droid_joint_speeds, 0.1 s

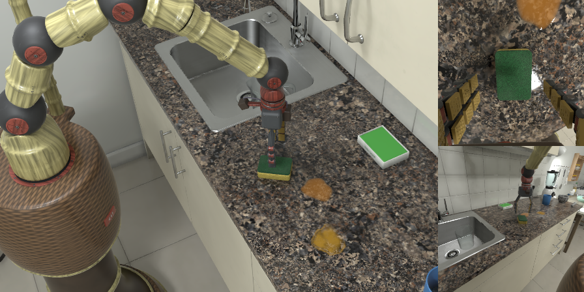R joints -25 27 31 76 0 45 16, 620 275 1000, 0 1 -100, 14 -99 -1, 94. Torso joints 327. Camera 972 -871 2252, -29 64 -71, 94 34 -8

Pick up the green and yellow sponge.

[0.00, 0.00, 0.00, 0.00, 0.00, 0.00, 0.00, 0.29, 0.000]
